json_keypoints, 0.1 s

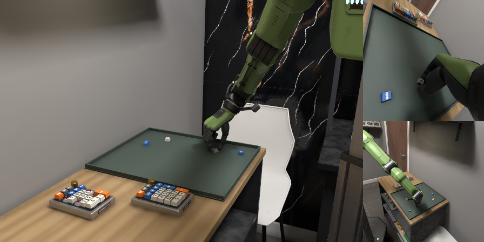R -82 -619 22, -1 -8 -100, 99 -11 0, 12, tips 15 28 125, 15 66 125, 6 44 74, -10 40 66. Base. Camera 656 324 500, -51 -80 -31, -85 53 1
{"arm": {"points": [-81.0, -608.7, 141.3, -97.8, -617.0, 21.7, -65.9, -620.5, 21.8], "thumb": [15.0, 27.7, 124.7], "index": [15.5, 65.8, 125.3], "middle": [6.2, 43.8, 74.0], "ring": [-10.0, 40.2, 65.9]}, "base": [0.0, 0.0, 0.000]}

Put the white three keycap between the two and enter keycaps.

{"arm": {"points": [-81.2, -609.1, 141.3, -93.9, -617.6, 21.6, -69.7, -620.2, 21.7], "thumb": [15.0, 33.6, 124.7], "index": [15.5, 61.8, 125.3], "middle": [6.6, 43.8, 73.8]}}
